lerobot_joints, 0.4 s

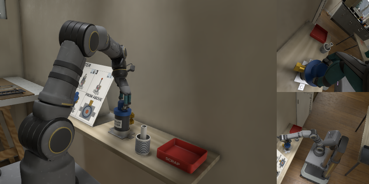R joints -11 19 18 88 -20 91 142, 435 128 136, 9 25 -97, -33 -91 -26, 40, tips 13 13 105, 18 65 105, 3 65 105. Torso joints 441. Base. Camera -138 -479 407, 71 65 -25, 69 -72 7
{"j1.pos": -10.6, "j2.pos": 19.1, "j3.pos": 18.4, "j4.pos": 87.9, "j5.pos": -20.0, "j6.pos": 90.9, "j7.pos": 141.6, "grip.pos": 49, "thumb_x.pos": 12.8, "thumb_y.pos": 12.6, "thumb_z.pos": 104.6, "index_x.pos": 17.9, "index_y.pos": 65.3, "index_z.pos": 105.3, "middle_x.pos": 3.1, "middle_y.pos": 64.6, "middle_z.pos": 105.3, "t1.pos": 440.9, "forward.pos": 0.0, "left.pos": 0.0, "turn_left.pos": 0.0}

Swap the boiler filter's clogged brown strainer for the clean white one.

{"j1.pos": -8.9, "j2.pos": 14.5, "j3.pos": 20.6, "j4.pos": 94.2, "j5.pos": -25.2, "j6.pos": 82.4, "j7.pos": 119.4, "grip.pos": 28, "thumb_x.pos": 13.1, "thumb_y.pos": 28.8, "thumb_z.pos": 101.8, "index_x.pos": 17.8, "index_y.pos": 54.4, "index_z.pos": 103.5, "middle_x.pos": 4.0, "middle_y.pos": 59.0, "middle_z.pos": 103.6, "t1.pos": 440.9, "forward.pos": -0.1, "left.pos": 0.0, "turn_left.pos": 0.0}
